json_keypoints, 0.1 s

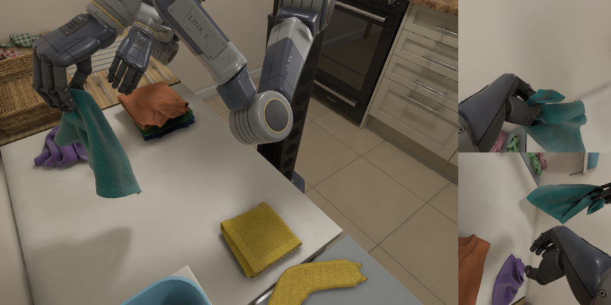R 451 -34 982, 51 -27 -82, 47 88 0, 30, tips 15 24 124, 21 69 126, 4 69 125, -13 70 122, -28 72 109. L 602 196 1133, 31 3 -95, -95 -8 -31, 2, tips 17 -41 122, 21 -59 126, 2 -57 126, -13 -51 122, -27 -51 109. Base. Camera 609 682 1415, -39 -58 -71, -83 56 0
{"right": {"points": [390.3, -1.8, 1080.2, 439.3, -56.4, 982.0, 462.7, -12.1, 981.8], "thumb": [14.8, 24.2, 124.0], "index": [20.6, 69.1, 125.5], "middle": [4.3, 69.3, 125.2], "ring": [-12.8, 69.6, 121.8], "little": [-27.6, 71.7, 109.4]}, "left": {"points": [565.4, 192.9, 1247.4, 592.1, 195.0, 1129.9, 612.7, 196.9, 1136.6], "thumb": [16.7, -41.3, 122.4], "index": [20.5, -59.1, 126.5], "middle": [2.1, -56.8, 126.0], "ring": [-12.7, -50.6, 122.2], "little": [-27.1, -51.0, 109.0]}, "base": [0.0, 0.0, 0.000]}

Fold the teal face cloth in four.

{"right": {"points": [390.5, -2.3, 1080.2, 439.3, -56.9, 981.9, 462.8, -12.3, 981.7], "thumb": [14.8, 24.3, 124.0], "middle": [4.9, 70.1, 125.2], "ring": [-12.7, 69.6, 121.8], "little": [-27.5, 71.7, 109.4]}, "left": {"points": [565.4, 192.4, 1247.2, 592.9, 194.7, 1130.0, 611.9, 196.4, 1136.2], "thumb": [21.3, -78.9, 99.3], "index": [19.4, -30.5, 112.7], "middle": [4.8, -42.5, 118.5], "ring": [-12.2, -48.4, 121.3], "little": [-27.2, -50.9, 109.0]}, "base": [0.0, 0.1, 0.000]}
